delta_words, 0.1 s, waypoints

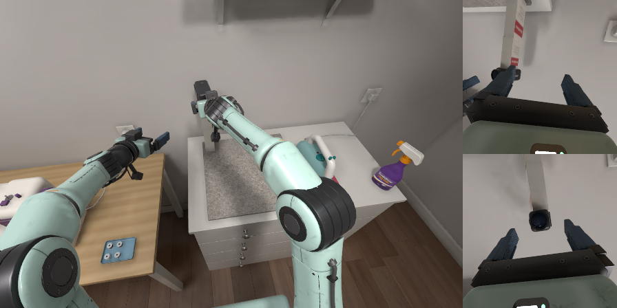R -79 400 582, -26 45 86, -96 1 -29, 94. L -274 471 498, 20 36 91, -98 0 21, 94. Camera 754, 0 76 65, 100 0 0

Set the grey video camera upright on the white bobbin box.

R right 24 up 7 near 79 tipnear 1 tipleft 1 L right 1 away 1 ccw 1
